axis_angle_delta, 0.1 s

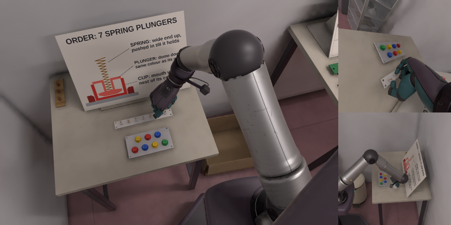R 461 262 28, 10 8 -99, -65 76 0, 11, tips 18 29 107, 18 66 107, 6 43 74, -9 40 66, -21 39 60. Base. Camera -7 271 898, 47 -3 -88, -10 -100 -2

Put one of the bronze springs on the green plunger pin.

position: 0.0 0.1 -0.4; gripper: 0.4; thumb: 0.0 0.5 0.0; index: 0.0 -0.4 0.1; middle: 0.0 0.0 -0.1; ring: 0.0 0.0 0.0; little: 0.0 0.0 0.0
base: 0.0 0.0 0.0
